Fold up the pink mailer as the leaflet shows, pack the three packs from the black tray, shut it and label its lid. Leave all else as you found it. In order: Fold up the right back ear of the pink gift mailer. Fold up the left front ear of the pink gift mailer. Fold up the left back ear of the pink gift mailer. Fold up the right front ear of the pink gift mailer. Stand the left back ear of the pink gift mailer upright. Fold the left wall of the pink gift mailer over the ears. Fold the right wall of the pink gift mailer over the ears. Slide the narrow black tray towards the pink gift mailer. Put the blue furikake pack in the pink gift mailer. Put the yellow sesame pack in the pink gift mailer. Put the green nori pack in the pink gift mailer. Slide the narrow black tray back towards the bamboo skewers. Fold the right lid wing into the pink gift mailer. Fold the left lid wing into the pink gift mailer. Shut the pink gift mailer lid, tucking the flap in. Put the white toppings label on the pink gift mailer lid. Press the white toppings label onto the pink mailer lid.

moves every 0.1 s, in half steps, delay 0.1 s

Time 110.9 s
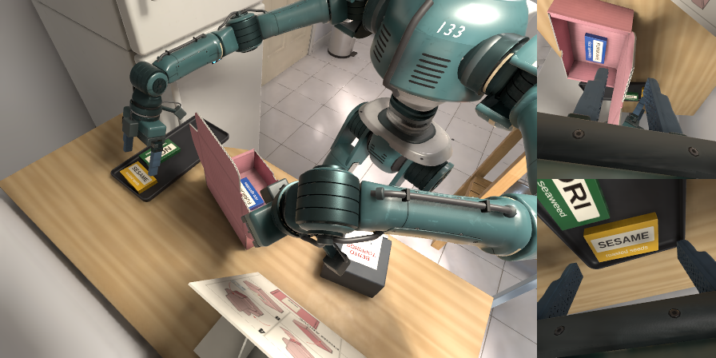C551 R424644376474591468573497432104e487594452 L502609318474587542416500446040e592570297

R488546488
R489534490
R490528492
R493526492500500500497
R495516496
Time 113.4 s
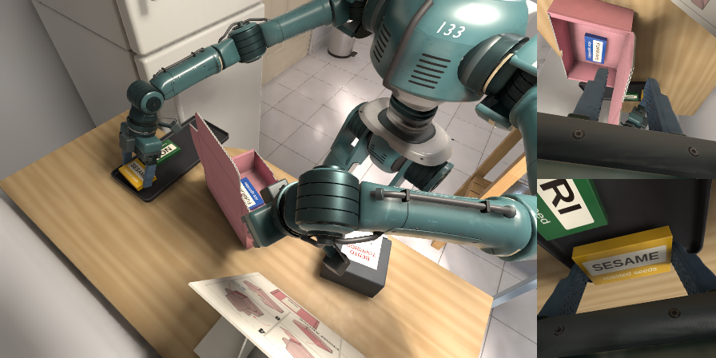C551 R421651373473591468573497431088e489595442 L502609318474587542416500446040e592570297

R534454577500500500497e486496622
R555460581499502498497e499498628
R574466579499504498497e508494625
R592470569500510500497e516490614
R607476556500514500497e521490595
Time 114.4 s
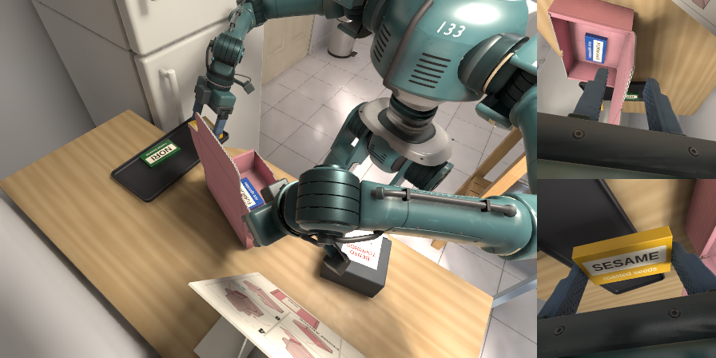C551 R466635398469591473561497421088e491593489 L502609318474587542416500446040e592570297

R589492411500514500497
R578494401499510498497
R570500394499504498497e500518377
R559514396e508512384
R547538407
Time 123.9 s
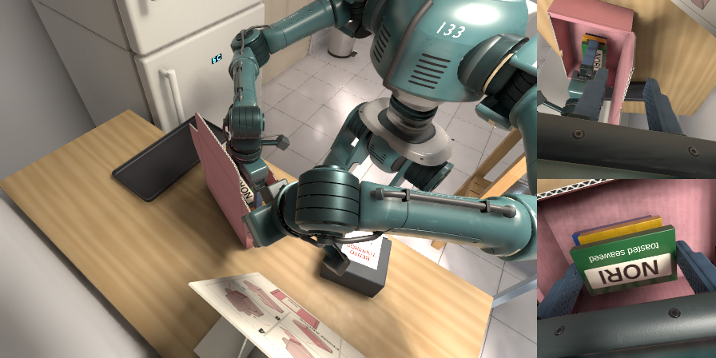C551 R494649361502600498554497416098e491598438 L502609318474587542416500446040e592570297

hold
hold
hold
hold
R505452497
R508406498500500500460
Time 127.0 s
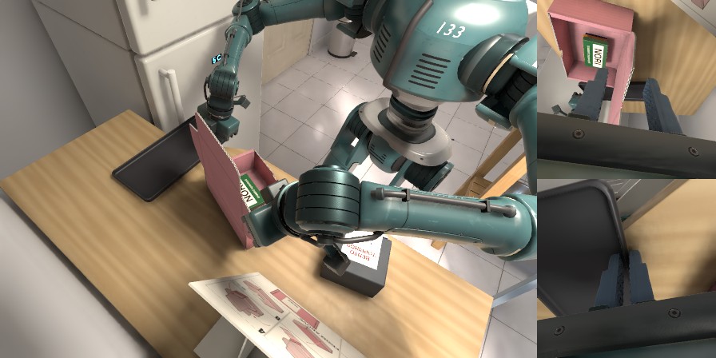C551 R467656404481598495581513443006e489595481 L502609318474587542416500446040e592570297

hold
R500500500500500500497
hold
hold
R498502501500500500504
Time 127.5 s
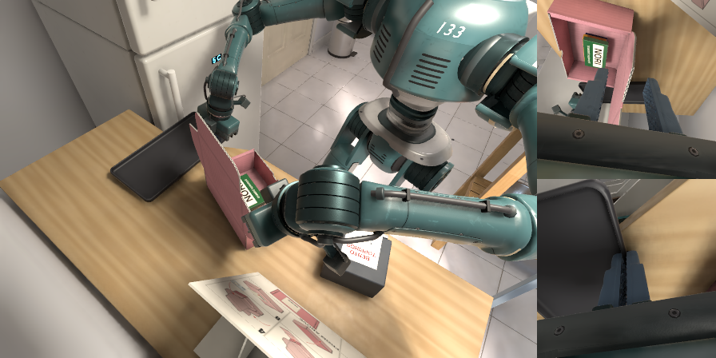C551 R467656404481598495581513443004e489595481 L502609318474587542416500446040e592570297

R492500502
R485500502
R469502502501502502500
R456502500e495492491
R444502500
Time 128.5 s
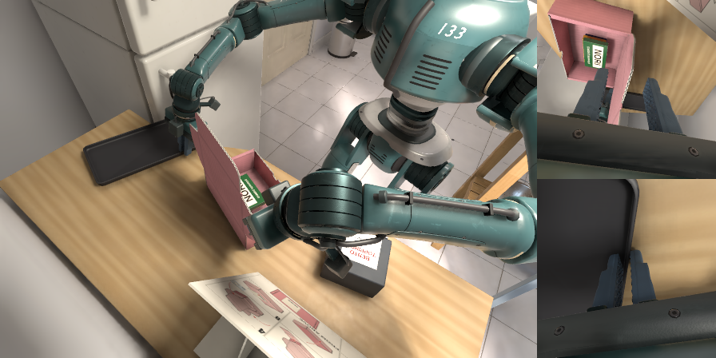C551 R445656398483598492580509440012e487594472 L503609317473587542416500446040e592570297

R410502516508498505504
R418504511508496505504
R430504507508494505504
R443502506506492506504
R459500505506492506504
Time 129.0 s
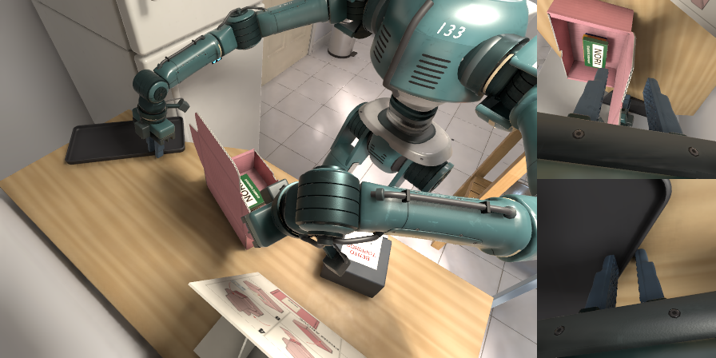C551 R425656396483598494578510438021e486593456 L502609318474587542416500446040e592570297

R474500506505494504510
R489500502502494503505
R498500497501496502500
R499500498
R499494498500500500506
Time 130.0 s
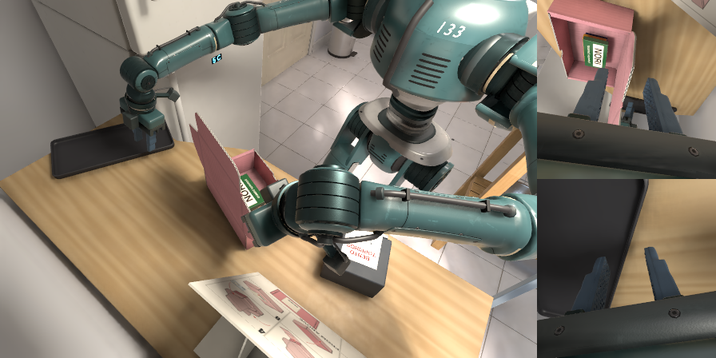C551 R422645395481598495579513441040e485588452 L502609318474587542416500446040e592570297

R525436483
R530438484495486499500
R538440485488470495500
R541444487484458493500
R543448486482448492500
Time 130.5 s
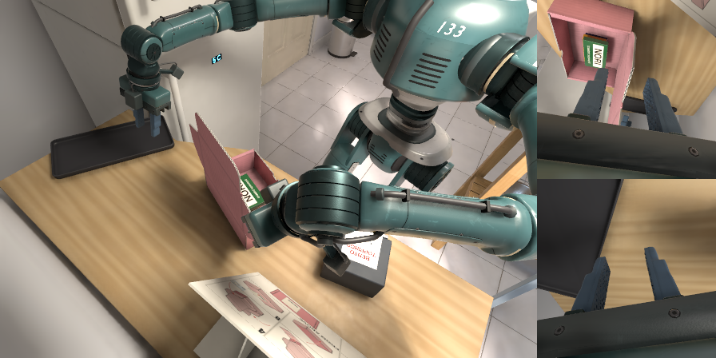C551 R430628391483598487588509453040e483582458 L502609318474587542416500446040e592570297

R545448485480444493500e498488540
R547450486480444493500
R549450485480444493500
R553454483479444492500
R556462481479444492500
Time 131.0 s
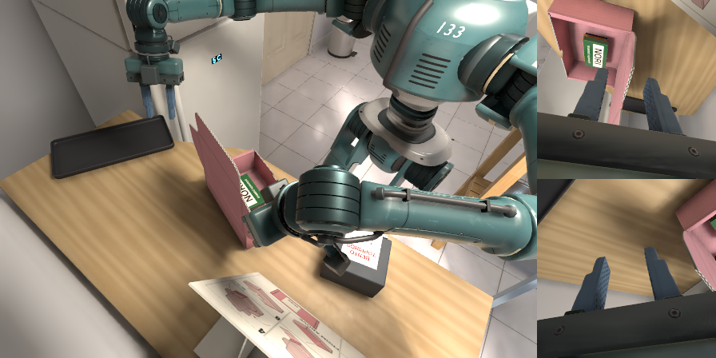C551 R443614388501593464600500504040e483580468 L502609318474587542416500446040e592570297

R561470481480444493500
R564480479480444493500
R562488480483446494500
R539494487488468495500
R513498495
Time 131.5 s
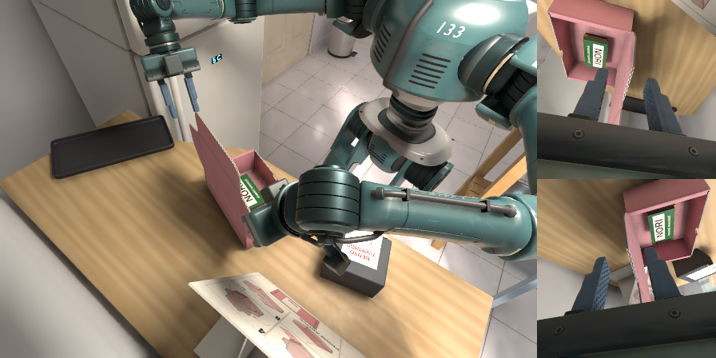C551 R460607383527585455585500552040e484583469 L502609318474587542416500446040e592570297

R502500499500498500500
hold
hold
R474502511509532499492
R449506523519562501500e500486521
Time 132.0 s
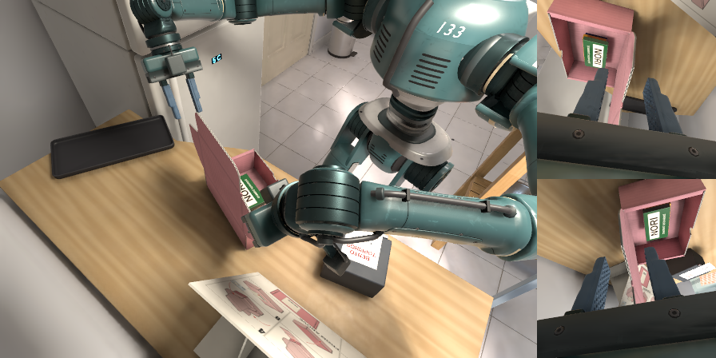C551 R460607383527585455586500552039e484583468 L502609318474587542416500446040e592570297

R443516529522572501500e500480523
R446526527523574503500e500486516
R451534524523574503500e501498506
R456540524520572502500
R460546523520572502500
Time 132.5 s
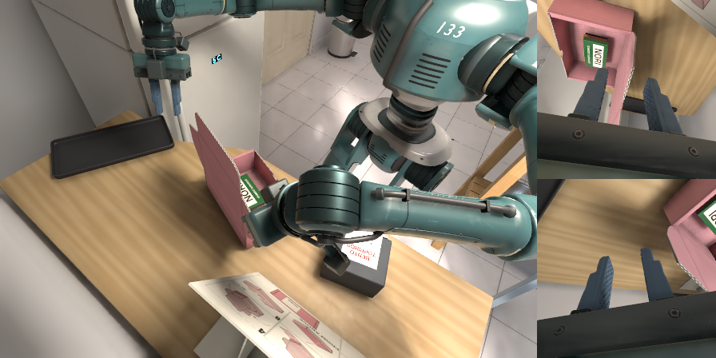C551 R445614389498594465599496485032e484580472 L502609318474587542416500446040e592570297

R464548521523572503500
R466548520523574503500
R466546520520572502500
R467550522522572501500
R468552521520568502500
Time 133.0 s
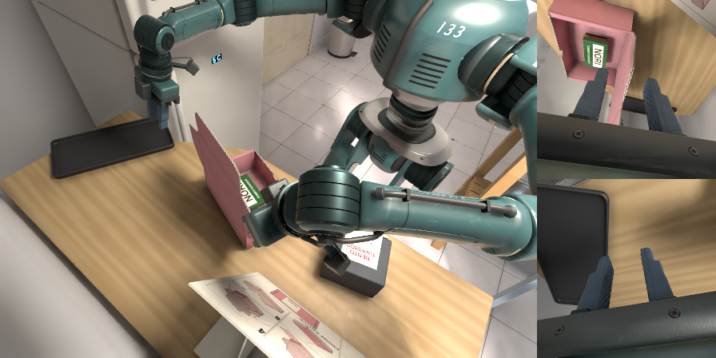C551 R435627395483598492566506425032e483582465 L502609318474587542416500446040e592570297

R470552520513542502500e503506466
R473552521
R473550521
R475550521
R485530511
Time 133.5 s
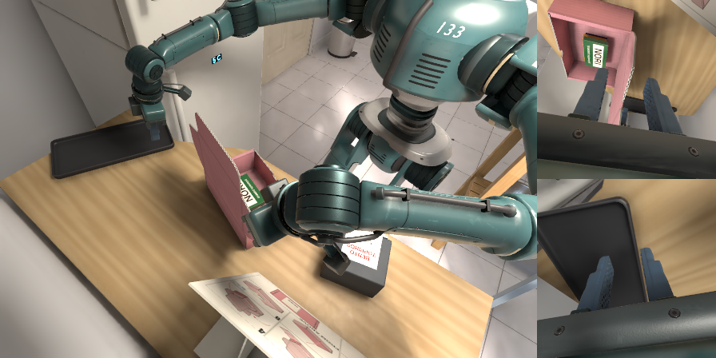C551 R427642401482598505545512412032e484585457 L502609318474587542416500446040e592570297

R495510503
hold
hold
R489532485500502500497
R480560474500504500500
R486560480
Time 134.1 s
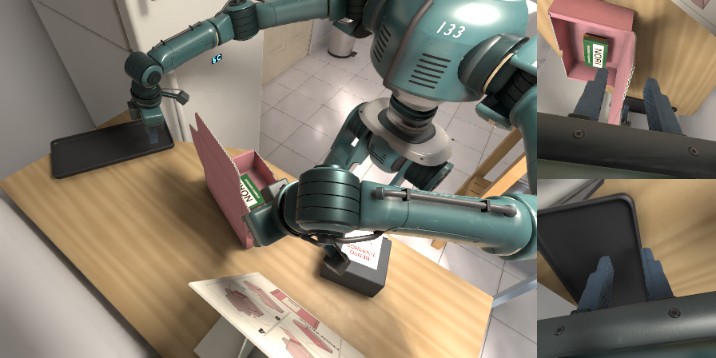C551 R425647401482598505545512411029e485588454 L502609318474587541416500446040e592570297

R496540493501500502471
R500520500
hold
hold
hold
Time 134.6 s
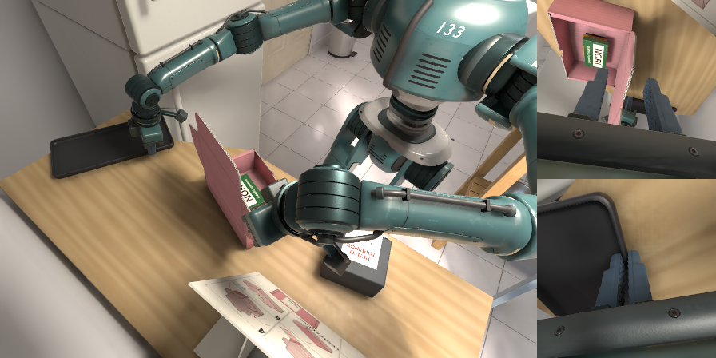C551 R423656398482598505544513411005e487591446 L502609318474587542416500446040e592570297

hold
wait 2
R500502500
R503502494
R508502486
R510502482500496500500
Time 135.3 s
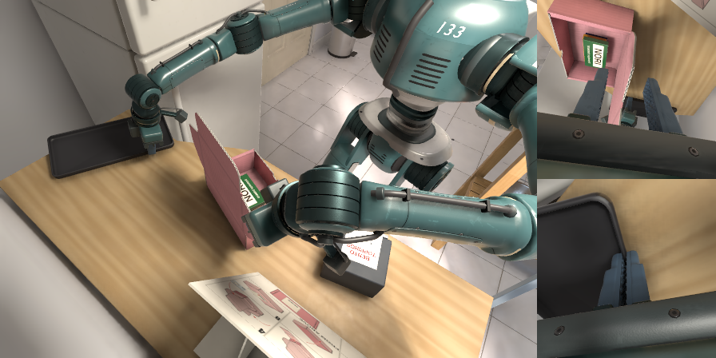C551 R423656397482598505544513411003e487591446 L502609318474587542416500446040e592570297

R510502482500488500500
R506502487500482500500
R500502493500478500500
R496502498500474500500
R496502500500470500500
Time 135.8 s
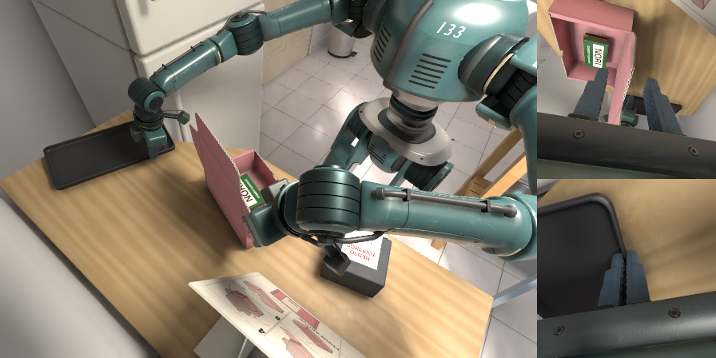C551 R425656393482598502554512417003e487592446 L502609318474587542416500446040e592570297

R493502504500468500500
R491502508500470500500
R489502513501474502500
R487502517501480502500
R489502516500486500500
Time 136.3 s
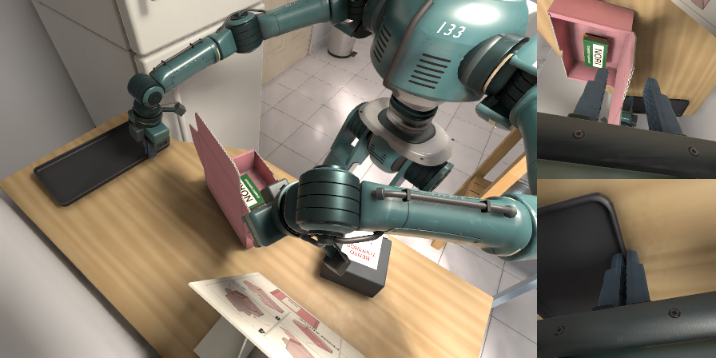C551 R423656395481598497575512435003e486592450 L502609318474587542416500446040e592570297

R491502512500492500521
R495502508
hold
hold
hold
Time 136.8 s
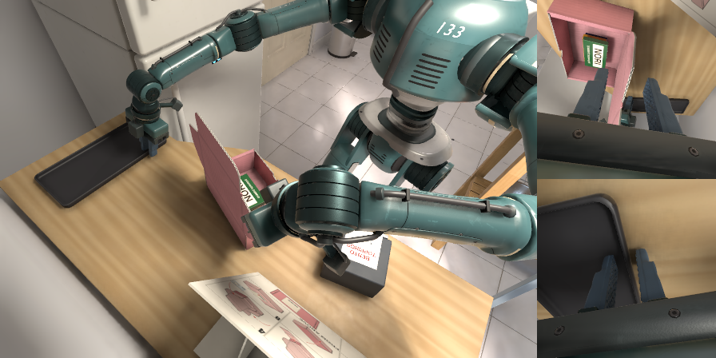C551 R421657398481598495579512441024e486592451 L502609318474587542416500446040e592570297

hold
R499496498500500500506
R499476498
R501452497500500500510e492472514
R505436492
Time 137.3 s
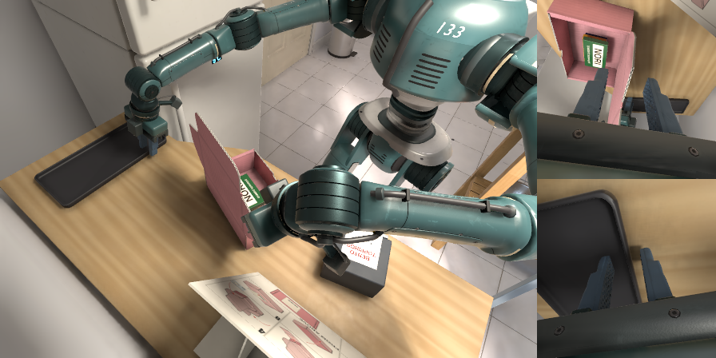C551 R421653397481598495579513441035e486591452 L502609318474587542416500446040e592570297

R512434486
R519434482
R525436483498498501500
R530438484495486499500
R535440484490472494500
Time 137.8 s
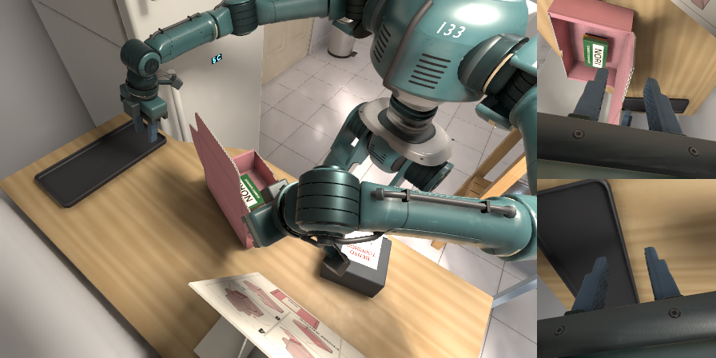C551 R426635394481598494581513442040e484584456 L502609318474587542416500446040e592570297

R539444484484458493500
R542446485480448493500
R545446485480444493500
R546448484480444493500
R549452481480442493500e499492519
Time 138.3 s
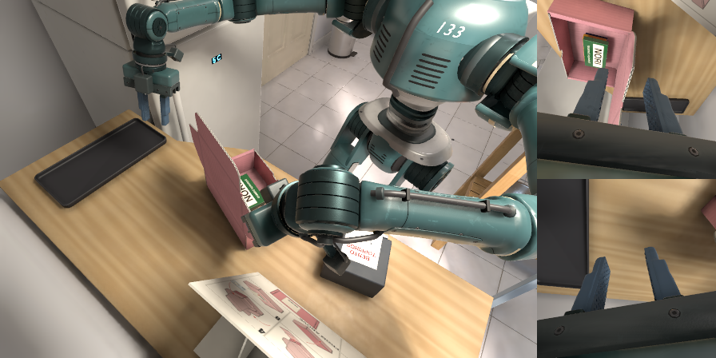C551 R438619390493596472598502482040e483581466 L502609318474587542416500446040e592570297

R552456481480444493500e500492516
R556460481479444492500
R560470479479444492500
R563480477480442493500
R563486477483446494500
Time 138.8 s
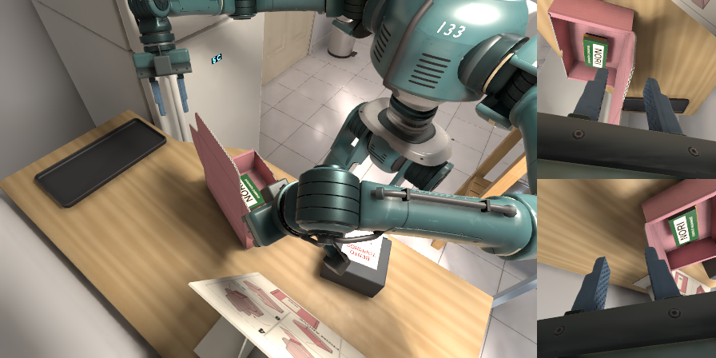C551 R453608385517588457594499535040e483580470 L502609318474587542416500446040e592570297

R540494486488466495500
hold
hold
hold
R506522490500500500490 L482478525491500493500
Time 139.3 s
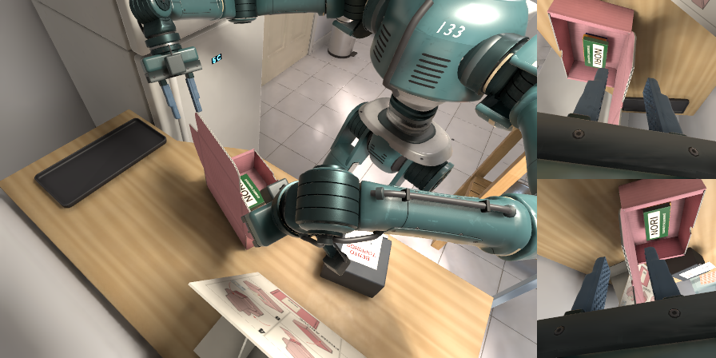C551 R460607382528585455584500554040e483582468 L502609318474587542416500446040e592570297

R513544479 L463456552481500488490
R512552477 L455458566474500483500
R513548479500500500470 L455472566467500480500
R508528486 L454486569464500477500e411448585
R504510495 L458494567464500477500
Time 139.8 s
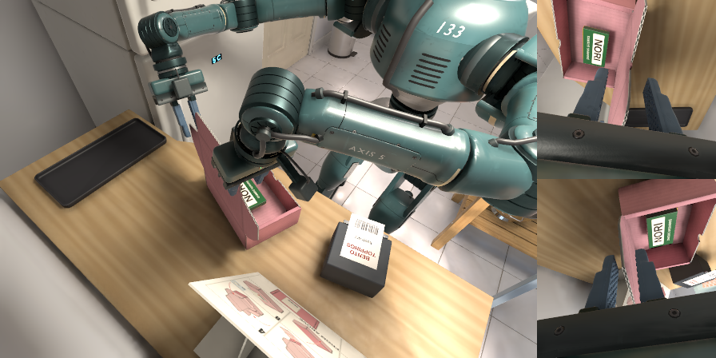C551 R463618377529585455584500554016e484587466 L492600332487597521416500446037e576560307

L474498543476500486468
hold
L501500497500500500500
L501500497
R498500501
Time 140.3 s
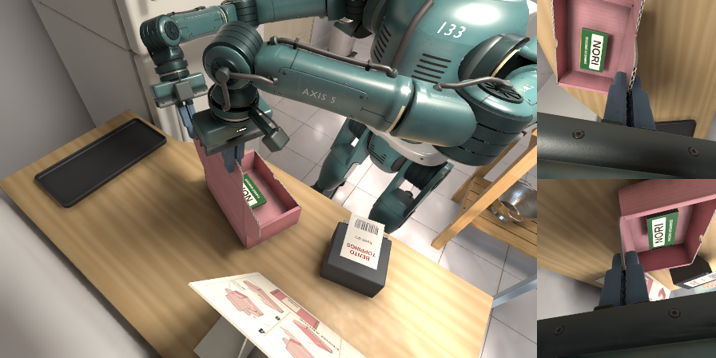C551 R464618377528585455584500554002e484588466 L488600339496600507416500446003e564555321

hold
hold
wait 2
L500500500499500503500
L504500502488500519500
L508500505476500538500
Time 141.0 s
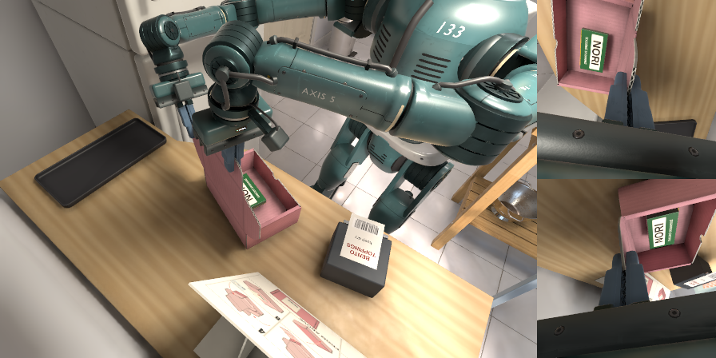C551 R463618377528585455584500554002e484588466 L488600340495600506416499446002e564555321

R500500500502500499500 L511502507472500547500
R499500498502500496500 L510504506470502548500
R496500498506500494500 L506506506468502549500e541480471
R495500496507502491500 L503508505468502549500e530486480
R494500497507502489500 L501510502468502549500
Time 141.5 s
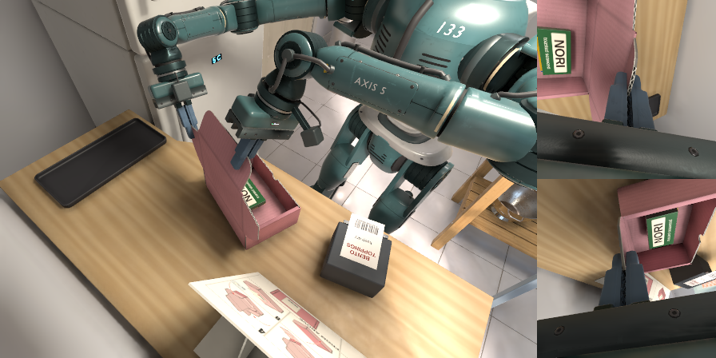C551 R463618376530585456584499554002e484587464 L490601341455587481426451453002e577550309

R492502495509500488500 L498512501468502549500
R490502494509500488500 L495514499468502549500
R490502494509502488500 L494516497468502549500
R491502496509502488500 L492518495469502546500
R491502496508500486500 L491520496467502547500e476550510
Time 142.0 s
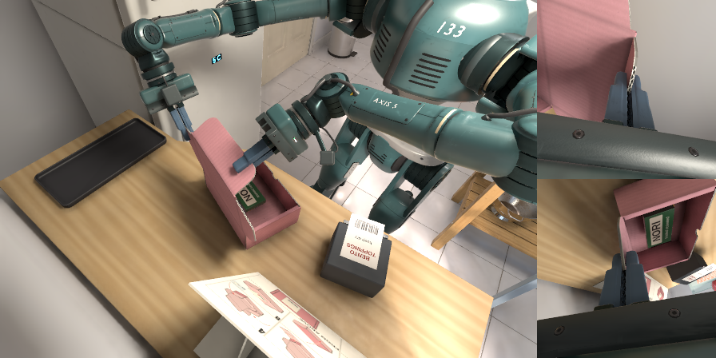C551 R461618375538584462583487554002e484585456 L489604340421547459460412475002e578556307

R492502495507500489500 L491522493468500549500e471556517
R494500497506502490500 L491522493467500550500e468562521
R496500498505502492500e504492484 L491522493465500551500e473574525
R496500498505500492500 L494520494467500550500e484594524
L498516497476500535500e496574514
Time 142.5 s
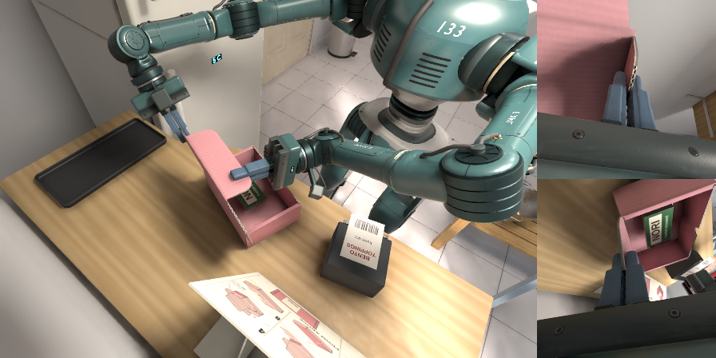C551 R459619374545583466582477553002e485583448 L487609339411491454508400505005e570573312

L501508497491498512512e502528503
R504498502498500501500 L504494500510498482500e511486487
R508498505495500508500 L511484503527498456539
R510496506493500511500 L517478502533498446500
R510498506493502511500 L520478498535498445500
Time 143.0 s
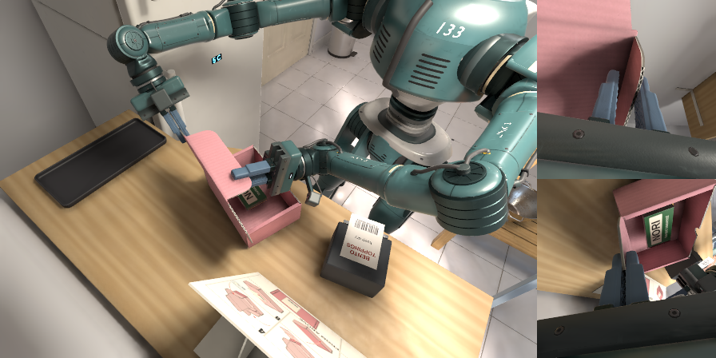C551 R459619374544583466582478553002e484583449 L488609339411491454507400505023e573577310

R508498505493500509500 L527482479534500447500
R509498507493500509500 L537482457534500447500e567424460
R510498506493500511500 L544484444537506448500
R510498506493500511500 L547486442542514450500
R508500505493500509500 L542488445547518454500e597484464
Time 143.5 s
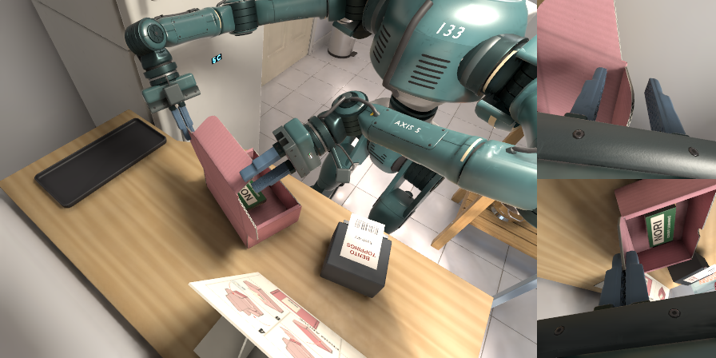C551 R462618376534585460584492554002e484586460 L496604332422550463457413474044e590559299

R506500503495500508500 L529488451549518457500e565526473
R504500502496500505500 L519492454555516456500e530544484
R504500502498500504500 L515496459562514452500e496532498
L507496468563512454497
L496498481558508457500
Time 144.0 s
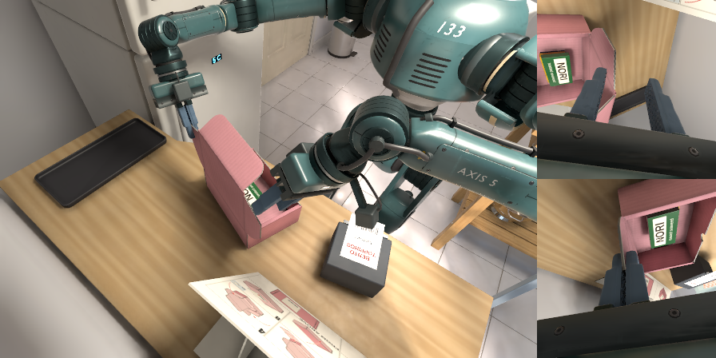C551 R463618377528585456585500553002e484587466 L504601318450586509423461450044e604563293

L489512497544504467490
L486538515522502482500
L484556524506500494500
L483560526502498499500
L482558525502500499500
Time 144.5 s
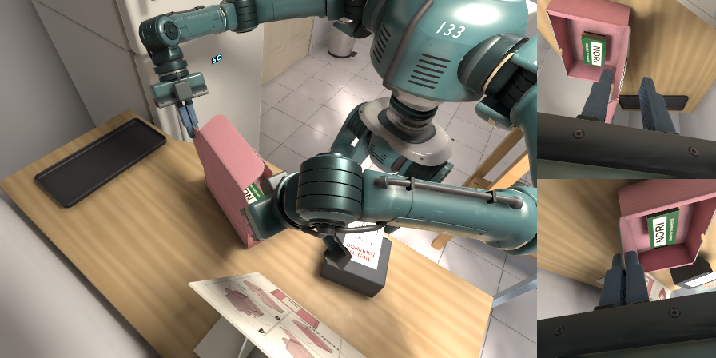C551 R463618377528585456585500553002e484587466 L501607319473588540415498447031e591568297

L482558525502500499500e480522509
L486546520502500499469e486516508
L494520510e499506503
hold
hold
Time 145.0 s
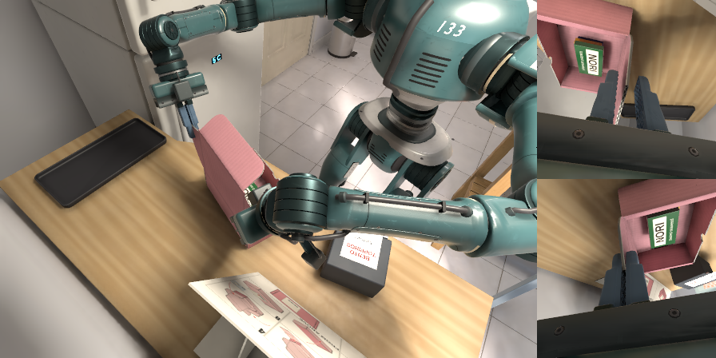C551 R463618377528585456584500554002e484587466 L498620324474587542415500447016e587574299

hold
R500500500500500500500
hold
hold
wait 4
R506500503500520500500 L505500504501480502500
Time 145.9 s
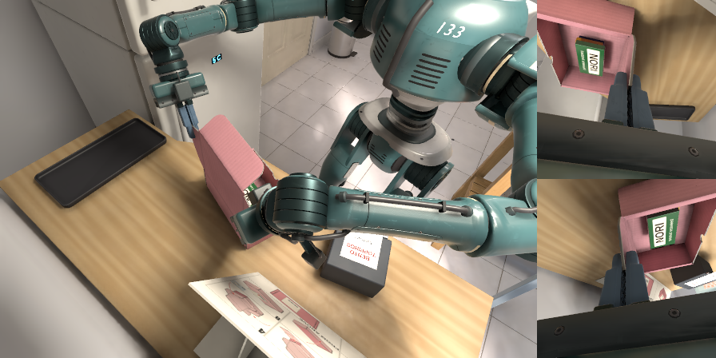C551 R463618377528585455584500554002e484587466 L498620324474587542415500447002e587573299

R510500506500540500500 L510500508501460502500
R516500507500550500500 L513500511501448502500
R516500504502556499500 L512498512501444502500
R517500502501560497500e505492536 L509498516500442500500e528476488
R517500502501560497500 L508498518500442500500e513472495
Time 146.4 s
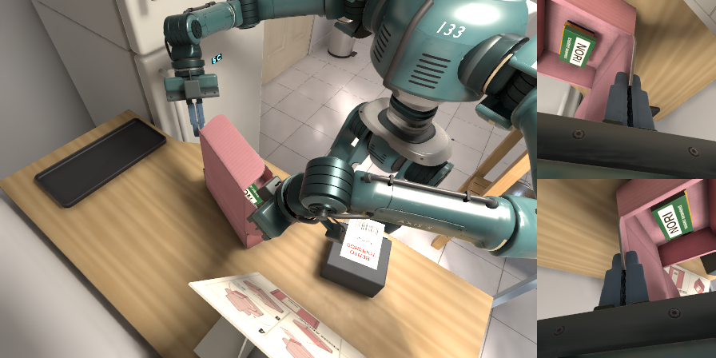C551 R466618378511585448598500520002e486588476 L500620326460587529440499420002e596572295

R521498500502558499500 L508498521501442502500e508476498
R522500498500560500500 L506500522500440504500
R522502494498560501500 L504502523499440505500
R521500492498558501500 L502500522499442505500
R523502491497558502500 L500502523500442507500
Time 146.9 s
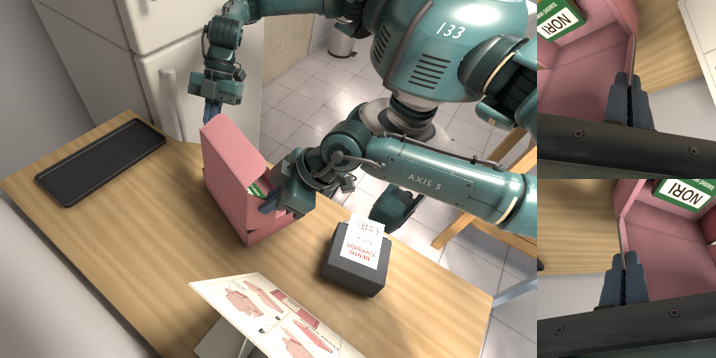C551 R472618378481584449593500464002e486588480 L503620331449586502493498400002e597566295

R522502490495558503500 L499504526499442510500
R523504489492556502500 L499506526498444513500e448498526
R523506489489552504500 L499506526496448514500e446502530
R525508492484542509500e503520461 L503508524493458520500
R527510495482530517500 L507512524490470527500
